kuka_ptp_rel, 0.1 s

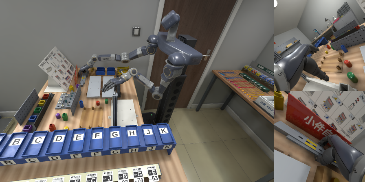R joints 28 62 -43 30 39 -45 -3, 727 -372 817, 5 0 -100, 99 -10 5, 35, tips 16 29 123, 24 78 125, 6 79 125, -10 40 62, -21 39 57. L joints -74 22 45 109 -64 -68 36, 519 109 968, 49 26 -83, -77 -31 -55, 96, tips 15 12 123, 21 -106 124, 4 -106 125, -13 -107 122, -28 -104 102. Torso joints 562. Base. Camera 588 925 1610, -27 -75 -61, -96 27 10

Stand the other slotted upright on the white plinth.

R: PTP_REL {A1 -0.74, A2 0.89, A3 0.43, A4 -1.93, A5 0.68, A6 0.00, A7 -0.90}
R: GRIP(20.1)
R: SET_ring({ring_x 0.1, ring_y -0.2, ring_z -1.3})
L: PTP_REL {A1 -0.02, A2 0.02, A3 -0.02, A4 -0.01, A5 -0.05, A6 -0.02, A7 0.01}
